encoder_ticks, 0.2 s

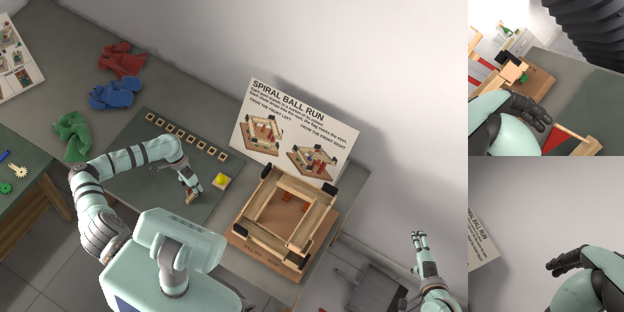R joints 1 67 35 101 126 -69 -13, 457 -462 1133, 50 29 -82, 71 41 58, 81, tips 13 -10 103, 18 89 104, 3 90 105. L joints 34 58 -41 92 122 -82 -53, 419 250 809, 0 1 -100, 15 99 1, 50, tips 13 -7 105, 18 -69 105, 3 -69 106. Torso joints 265. Base. Camera -203 -299 2501, 42 25 -87, 53 -85 1
2065,2815,2449,3195,3481,1264,1895,81,13,-10,103,18,89,104,3,90,105,2436,2708,1583,3092,3438,1118,1444,50,13,-7,105,18,-69,105,3,-69,106,265,0,0,2048

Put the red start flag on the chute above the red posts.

2065,2815,2449,3195,3481,1264,1895,81,13,-10,103,18,89,104,3,89,105,2435,2708,1583,3092,3437,1118,1444,42,13,-11,105,18,-64,105,3,-64,106,265,0,0,2048
